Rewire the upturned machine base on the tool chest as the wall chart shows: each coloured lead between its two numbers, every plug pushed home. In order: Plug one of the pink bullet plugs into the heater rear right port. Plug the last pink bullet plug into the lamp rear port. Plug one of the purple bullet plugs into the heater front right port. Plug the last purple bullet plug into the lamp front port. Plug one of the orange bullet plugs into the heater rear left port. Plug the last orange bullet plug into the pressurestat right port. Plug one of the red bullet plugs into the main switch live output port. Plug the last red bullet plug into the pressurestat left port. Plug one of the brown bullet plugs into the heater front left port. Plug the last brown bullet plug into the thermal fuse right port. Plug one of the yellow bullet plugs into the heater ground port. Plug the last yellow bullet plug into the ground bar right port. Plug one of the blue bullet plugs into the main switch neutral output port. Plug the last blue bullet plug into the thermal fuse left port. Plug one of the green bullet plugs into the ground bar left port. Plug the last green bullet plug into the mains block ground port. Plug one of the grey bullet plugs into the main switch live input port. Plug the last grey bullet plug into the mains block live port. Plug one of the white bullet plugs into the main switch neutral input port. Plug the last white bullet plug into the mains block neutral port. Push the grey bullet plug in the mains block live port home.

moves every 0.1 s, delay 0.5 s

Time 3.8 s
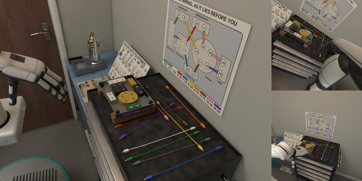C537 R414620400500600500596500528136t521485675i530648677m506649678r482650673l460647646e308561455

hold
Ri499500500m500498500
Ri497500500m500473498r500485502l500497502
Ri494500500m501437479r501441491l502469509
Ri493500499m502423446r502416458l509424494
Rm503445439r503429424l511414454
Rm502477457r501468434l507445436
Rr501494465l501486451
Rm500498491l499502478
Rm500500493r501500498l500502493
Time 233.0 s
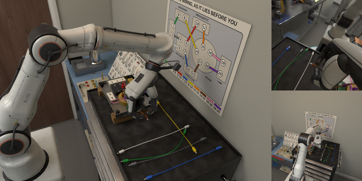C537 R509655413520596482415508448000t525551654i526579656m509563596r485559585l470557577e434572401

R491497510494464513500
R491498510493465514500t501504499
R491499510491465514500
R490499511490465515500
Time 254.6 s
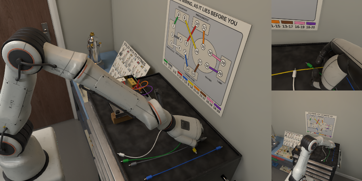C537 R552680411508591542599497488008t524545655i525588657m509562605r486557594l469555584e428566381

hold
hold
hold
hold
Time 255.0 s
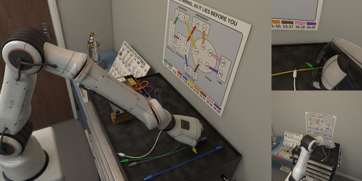C537 R552680412508591542599497488008t524545655i525588657m509562605r486557594l469555584e428566381

hold
hold
hold
R502503509t500503500i500498500
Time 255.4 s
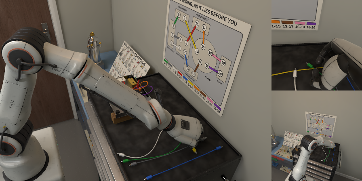C537 R552680412508591542599497488008t524545655i525588657m509562605r486557594l469555584e428566381

R505507518t500502499i500497499r500501499l501500500
R505510515t500502500i500498500r500501500l501500501
R502509507i500498499l501500500
R500508501t500503499i500497498m500500497r500500497l500501498
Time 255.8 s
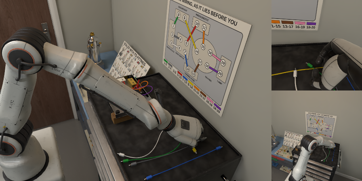C537 R552680412508591542599497488008t524545655i525588657m509562605r486557594l469555584e428566381

R499505500t500501500i499500500m499500500r500499500l500500501
R499502500i500501501m500500501r500500501l500500501
hold
Rt499499501m500500501
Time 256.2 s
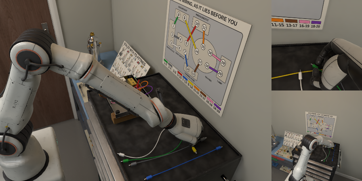C537 R554684417508591541599497488005t524547654i525586657m509562605r486557594l470555584e432568383

Rt499503501i500495500
hold
Ri500495500
Rt499503501i500500499
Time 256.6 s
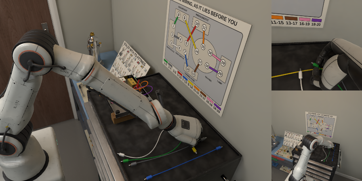C537 R554686417508591542599497488003t525549653i525585656m509562605r486557593l470555585e433569383

Ri500501500
Rt499503501
Rt499504500
hold
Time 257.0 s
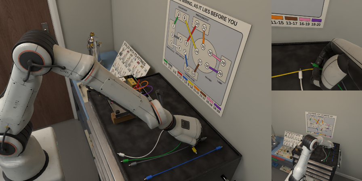C537 R554686417508591542599497488000t525551654i526582657m509562605r486557594l470556585e433569383

Rt499500499i500498499
Rt499501499i500496498m500500498r500500498l500500498
Rt500504498i501494497m500499495r500500496l501500496
Ri501494497r500500496
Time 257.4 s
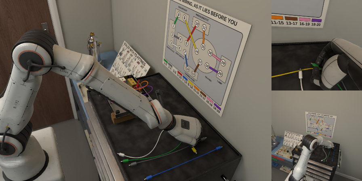C537 R554685417508591542599497488000t525553655i526583657m509562606r486557594l470556585e433569383

R499499500m500500495r500500496l501501496
R499495500m500500495r500500496l501501496
R500491500r500500496
R500488500t500503499i501497499m500500496r500501496l500501497
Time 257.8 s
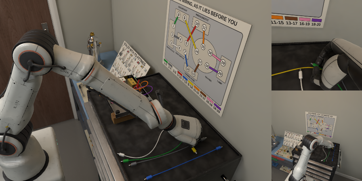C537 R554686418508591542599497488000t525553654i526582656m509562604r486557593l470556584e433569383

R499486500t500501500i500498500m500500496r499501496l500501497
R498483500i500498499m500501497
R499486499r499502499
R499493499t500502499m500501501l500500501
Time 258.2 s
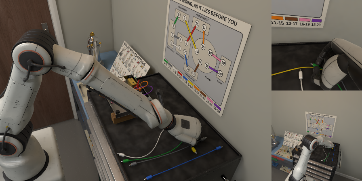C537 R554685418508591541599497488000t525554654i526581656m509561598r486557587l470557579e433568383

hold
hold
hold
R496489498506504504500
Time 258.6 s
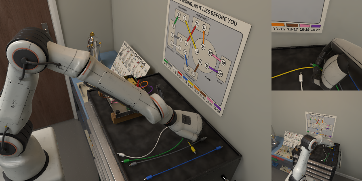C537 R554679418508591542599496488000t525553654i526581657m509562593r486558583l470558575e430567383

R493480497511508509500
R493479495511511512500t500503499i500497499
R493486496510512515500i501496499l501500500
R493489496509513516500t501504499i501495498m500501498r500501498l501500498
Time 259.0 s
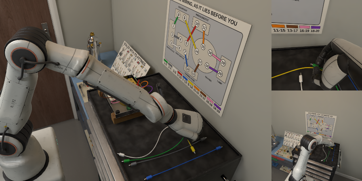C537 R554678418508591542599497488000t524553654i526581656m509562594r486559584l469558576e429567383

R492492496506515516500t501504498m500501497r500501497l501501497
R491493496503517516500t501505498i501495497m500501496r500501497l500501497
R490494496501518516500i501494497r500501498
R490496496498519515500m500500498r500501498
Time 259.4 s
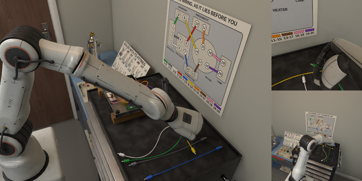C537 R551671417502585553596513476000t524554654i526581657m509563594r486559584l469558576e426565382

R490499496495521515500
R490500496492523514500
R490503497490524510500
R490505498487525507500
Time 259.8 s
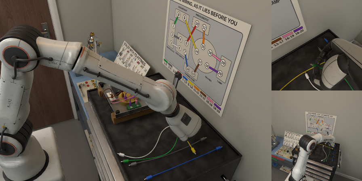C537 R548668416497579561584535459000t524554654i526581657m509564591r486560581l469559574e425565382

R491507499485526504500
R493509500482527500500
R493512501480527496500
R495514502479525491500
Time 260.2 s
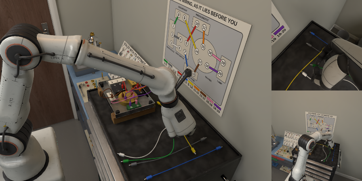C537 R544668414500583556553547429000t524554654i526581657m509564589r486561580l469559573e425565384

R496516502478523486500
R498518502481518486500
R499520502486511490500
R499520500492506494500
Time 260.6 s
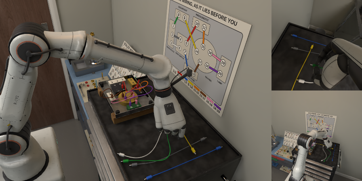C537 R541672412517593532518529406000t524554654i526580657m509564589r486561580l469559573e427566390

R499517499497502498500
R498511499
R499505500t501503499i501496498
Rt500501500i500498499m500500501r500500501l501500501
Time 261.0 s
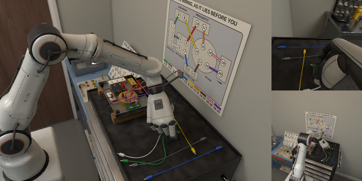C537 R542679411539592497490501400000t524554654i526580657m509564589r486561580l469559573e433572401

Rm500499503r500499502l501499502
Rm500499504r500499503l501499503
Rr500499503
hold
